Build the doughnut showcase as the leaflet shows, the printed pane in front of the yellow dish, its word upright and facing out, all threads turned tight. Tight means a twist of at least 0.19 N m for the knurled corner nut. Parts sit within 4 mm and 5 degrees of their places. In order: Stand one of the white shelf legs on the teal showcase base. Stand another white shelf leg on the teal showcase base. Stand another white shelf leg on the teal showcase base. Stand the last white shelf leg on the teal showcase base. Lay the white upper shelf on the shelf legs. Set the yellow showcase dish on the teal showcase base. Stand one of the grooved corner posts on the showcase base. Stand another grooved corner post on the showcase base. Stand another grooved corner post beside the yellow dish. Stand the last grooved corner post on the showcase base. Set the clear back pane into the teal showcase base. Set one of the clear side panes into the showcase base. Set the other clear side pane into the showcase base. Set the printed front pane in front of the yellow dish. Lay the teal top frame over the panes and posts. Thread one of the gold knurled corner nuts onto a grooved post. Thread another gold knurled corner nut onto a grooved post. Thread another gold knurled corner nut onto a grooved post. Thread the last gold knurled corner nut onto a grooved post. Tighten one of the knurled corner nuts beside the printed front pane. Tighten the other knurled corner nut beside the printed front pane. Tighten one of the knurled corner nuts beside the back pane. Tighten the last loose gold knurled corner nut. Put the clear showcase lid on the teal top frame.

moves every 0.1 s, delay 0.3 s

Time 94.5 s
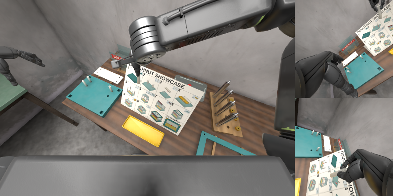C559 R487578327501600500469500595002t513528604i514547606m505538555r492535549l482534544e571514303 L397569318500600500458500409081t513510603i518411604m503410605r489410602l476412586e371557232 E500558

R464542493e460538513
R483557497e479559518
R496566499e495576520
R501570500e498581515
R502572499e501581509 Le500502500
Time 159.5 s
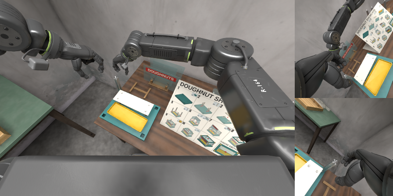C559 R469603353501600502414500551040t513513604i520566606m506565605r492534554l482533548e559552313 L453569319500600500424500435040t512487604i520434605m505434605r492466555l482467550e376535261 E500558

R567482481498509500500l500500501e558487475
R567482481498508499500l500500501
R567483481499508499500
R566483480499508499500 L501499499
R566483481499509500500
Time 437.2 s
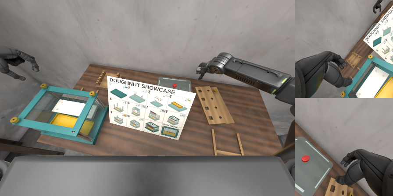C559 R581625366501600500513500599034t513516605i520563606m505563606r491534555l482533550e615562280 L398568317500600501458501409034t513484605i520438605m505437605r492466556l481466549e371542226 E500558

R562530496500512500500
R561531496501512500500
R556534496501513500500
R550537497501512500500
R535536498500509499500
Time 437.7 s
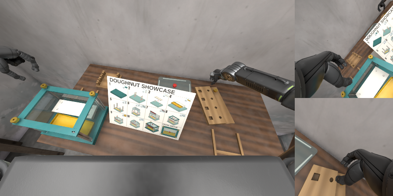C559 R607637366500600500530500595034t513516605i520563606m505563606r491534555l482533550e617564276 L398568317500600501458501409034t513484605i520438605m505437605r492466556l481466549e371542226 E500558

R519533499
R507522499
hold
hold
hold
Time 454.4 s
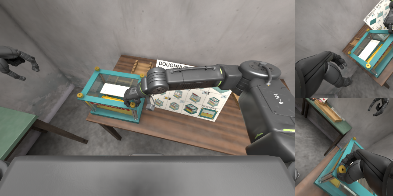C559 R483613310498600499402498519018t513524604i520554605m505554605r492536547l482535543e582565307 L398568317500600501458501409034t513484605i520438605m505437605r492466556l481466549e372542226 E500558

hold
R501499499
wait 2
R501500499
hold
Rt501516495i498491497m500493497 L502500499
Rt500506499i499497499m500497499 L505505500500496500500
Rt500499500i500501500m500501500 L509512502501492500500
Rt500499500i500501500m500501500 L514520503500486500500
R501499499t500499500i500502500m500502500 L517526504500482500500
R501492499t500498500i500502500m500502500 L519529505500480499500
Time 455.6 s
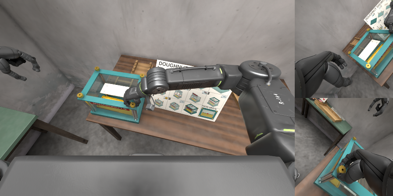C559 R483612310498600499402499520019t513523604i521555605m505555605r492536547l482535543e582565307 L398569318500600501460501408034t513484605i520438605m505437605r492466556l481466549e372542226 E500558

R501485499t500495500i500505500m500506500r500500501l500500501 L520530505500479499500
R501482499500496500500t500494500i500506500m500507500r500500503l500499503 L520530505501479500500
R501485499500491500500m501505500r500499503 L520531504500479500500
R501490499500485500500i499502500r500498505l501498504 L520531504500479500500
R500495499500481500500i499501500r500499504l500500503 L520531504500478500500
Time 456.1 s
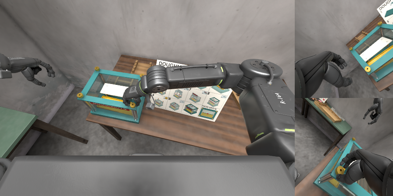C559 R483610310498600499402499519027t513519604i521559605m505560606r492536548l482535543e582564307 L405580320500600500485500401034t513484605i520438605m505437605r492466556l481466549e372541227 E500558

R500497499500478500500 L519532505501478500500
R501498499500477500500r500500502l500500501 L518531505501478500500
R501497499500477500500r500500502l500500501 L517531504501479500500
R501498499500477500500l501499502 L515530503500480500500
R501498499501477501500 L511527502500484500500
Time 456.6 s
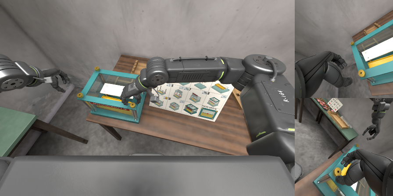C559 R483607310499600499400499496034t513516604i520563605m506563606r492534553l482534548e581561308 L412594322500600500515500401034t513484605i520438605m505437605r492466556l481466549e371545236 E500558

R501498499501477500500 L507523501500489500500
R501498499501477500500e488501504 L504516499
R501498498500477500500
R500498498500477500500
R501498499500477500500
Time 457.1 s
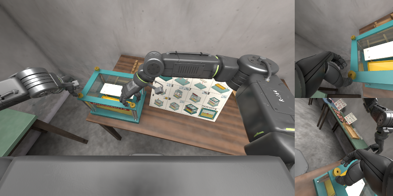C559 R483606310499600499407499464035t513516604i520563605m506563606r492534555l482533550e578561308 L417605323500600500538500408034t513484605i520438605m505437605r492466556l481466549e371552248 E500558

R501498499501477500500
R501498499501477500500e483495505
R501498498501478500500e483487506
R501498499500479500500e484482506
R501501499500483500500
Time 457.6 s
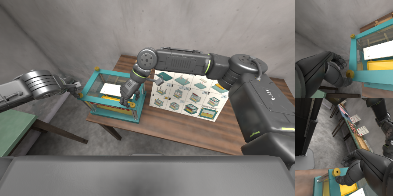C559 R483605310500600499423499436035t513516604i520563605m506563606r492534555l482533550e572562310 L417606323500600500539500408034t513484605i520438605m505437605r492466556l481466549e372553249 E500558

R501505499500488500500e489492503
R501506499e492496502
hold
hold
L501499499
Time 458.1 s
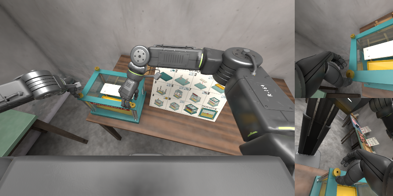C559 R483606310500600500442499419035t513516604i520563605m506563606r492534555l482533550e566558312 L417607323500600500539500408034t513484605i520438605m505437605r492466556l481466549e372553249 E500558

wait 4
L502499499
hold
hold
L502499499
hold
hold
hold
R501505498500499500500 L500505499
R501511498501499500500e496499501 L499511499500499500500
R501515498e496498501 L499515499
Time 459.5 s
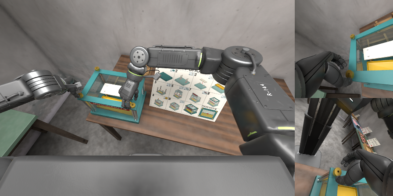C559 R483607310500600500442500418035t513516604i520563605m506563606r492534555l482533550e566557312 L418607323500600500539500408034t513484605i520438605m505437605r492466556l481466549e372553249 E500558

R501513499e497497501 L500514499
R501508499e496498501 L500509499
R501504499
hold
hold
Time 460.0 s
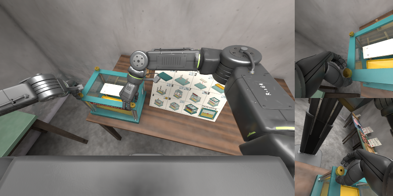C559 R483611309500600500443500418035t513516604i520563605m506563606r492534555l482533550e565557312 L417611323500600500540500408034t513484605i520438605m505437605r492466556l481466549e372554249 E500558

R501500499
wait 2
R501500499500501500500t500503500i500497500m500497500 L501500499500502500500t500497500i500502500m500502500l501501501
R501500499500503500500t500505500i500495500m500494500 L501500499500503500500t500494500i500504500m500504500
R501500499500504500500t500505500i500495500 L501500499500504501500i500504500m500504500
R501500499500504500500t500504500i500495500m500494500 L501500499500504501500t500495500i500504500m500504500
R501500499500504500500t500504500i500495500m500494500 L501499499500504500500t500495500i500504500m500504500
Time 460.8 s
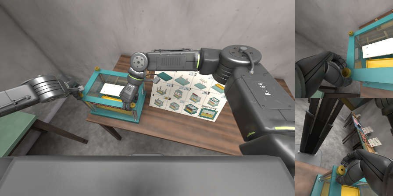C559 R483612309500600500443500418032t513517604i520562605m506562606r492534555l482533550e565557312 L417612323500600500539500408032t513483605i520439605m505438605r492466556l482467550e372554249 E500558

R501500499500508500500t500504500i500495500m500494500 L501499499500508500500i500504500m500504500
R501500499500526500500t500499500i500495500m500499500 L501499499500523500500t500500499i500504500m500504500
R501500499500547500500t500503499i500499499m500498498e529483495 L501500499500541500500i500505500m500499500
R501500499500559500500t501510498i499497499m499495498r500500499l500500499 L501500499500551500500t500493498i500501499m500502499r500500499
R501498499500562501500t502516496i499496498m499492497r500500497l500500498 L501499498500554499500t500486497i499502499m500504498r500500498l500500498
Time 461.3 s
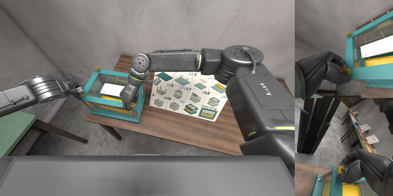C559 R483612309500600500436500423021t513521605i520554606m506554606r492534555l482533550e566557312 L417612323500600500531500405021t513477605i520444605m505444605r492466556l482467550e372554248 E500558

R501498498500560501500t502516496i499494499m499491497e518475495 L500498499501553499500t500482495i499504498m500507497r500500497
R501498497500559502500i499493498m500490496l501500498e515500495 L499498500502553499500t500485496i499506499l501500498e500499495
R501498497500560502500r500500498l501500498 L500498501502554499500t499487496i499507498m500508497r500500498l501500498
R500498499501565502500r500500498 L500498501501557499500r500500498
R500498500501570502500r500500498l500500498e482530504 L501498501500560499500r500500498l500500498
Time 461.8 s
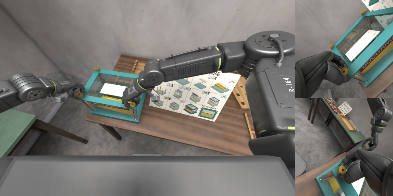C559 R483612310502600500400502492018t513523604i520553605m505554606r492534553l482533548e575546311 L417612323499600498463498407017t514474604i520445605m505443605r492467554l482467548e371548241 E500558

R499498500502574502500e459510510 L501498501500563498500
R499498500502569501500r500500498l500500498e443481513 L502498500500564498500r500500498l500500498
R500498500502549501500e451470510 L502498500500560498500e511520543
R501498500502527500500 L503498500500555499500
Rr499501498l500501499 L503497500500544499500t498487496i499506498r500499498l500499499e511506535
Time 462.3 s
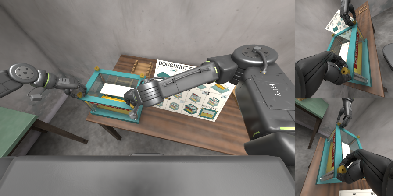C559 R483613309501600498434502575018t513523605i520553605m506554605r492534550l482533545e573556311 L416613323499600499407498463017t514474604i520446605m505443605r492467551l482467546e371553247 E500558

L504497499500528500500
hold
hold
Lr500499499l500499499
hold
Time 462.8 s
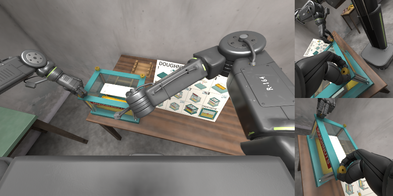C559 R483613309500600500462500593018t513523605i520553605m506554605r491535548l482534544e561548313 L417613323500600500403500525017t514474604i520446605m505443605r492466548l482466544e376558261 E500558

R501498499
hold
hold
L502497499m500509497r499499499
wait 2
R501497498500498500500t501509498i500497499m500495498r500501500e500494500 L502497498500498500500t499493498i500503499m500505498
R502497498501494500500t500501500i500499500m500499500r500500499e500487499 L502497498500493500500t500499500i500501500m500501500r501500500
R502498499501478500500t500499500i500501500m500501500r500499500e514477498 L502498498500476500500t500501500i500499500m500499500
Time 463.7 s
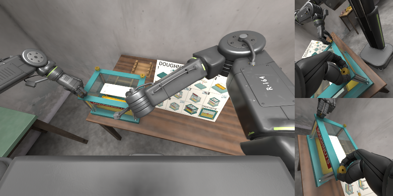C559 R483612309500600500462500593018t513523605i520553605m506554605r491535548l482534543e561548313 L417612323500600500404500527017t513475604i520446605m505443605r491464547l482465543e376558262 E500558

R502499499500460500500t500498500i500502500m500501500r500499500 L501499498500458500500t500501500i500498500m500498500
R502498499500446500500t500498500i500503500m500502500 L501499498500444500500t500501500i500497500m500497500
R502499498500439500500t500498500i500503500m500503500r500501500 L501499498501437500500t500502500i500497500m500497500
R502499498499437501500t500494499i500507500m500507499r500500502l500500501 L501499499501435499500t500506500i500494501m500495500r499501501l500500501
R501499498499439501500t500496499r500499503l500499504 L501498499501436499500t500506500m500497500r500502505l500502504
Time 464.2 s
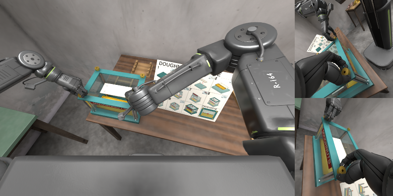C559 R483612309500600500451500587021t513521605i520554605m506555606r491534547l482534543e564542313 L418612323500600500401500513020t513477605i520445605m505442606r492464547l482465543e374556258 E500558

R500497500499449502500t500497500i500505500r500499506e473441489 L501498499502447498500i500496500r500501504l500501503
R499496504501462503500e480466494 L502498499502459498500
R498496505501471503500e503508501 L502498499502468499500r500500502l501501503
R500498503501475502500r500500502l500500501e521543507 L502498499501472500500
R502499500499472501500l500500501 L503499499500471500500t500501500
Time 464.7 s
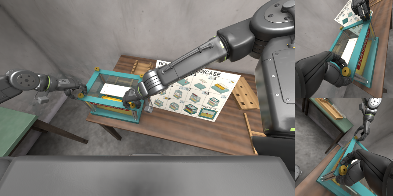C559 R483613308503600499402503521033t513516604i520561605m506562605r492534550l482533546e567527309 L417613323499600499426498433032t513482605i520439606m505437606r492466550l482466545e371550243 E500558

R503500499499461500500l500500501 L502499499499460500500r500500502l500500502
R502500498500450500500r500500501l500500501 L502500499500449500500
R500499498500442500500l501500501 L500499499501439500500
R500499498499443501500l501500501e471532506 L500498500502440501500r500500502
R500499498499459501500 L500497501502456501500
